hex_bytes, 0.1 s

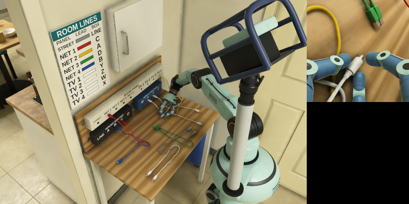R 55 1181 1273, -44 61 -66, -89 -36 27, 24, tips 0 -20 146, 18 10 146, -16 11 146. Base. Camera 1200, 0 64 76, 100 1 0

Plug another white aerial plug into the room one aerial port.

800800800800800800F448008857E17C57E080786D7C77D3800800800
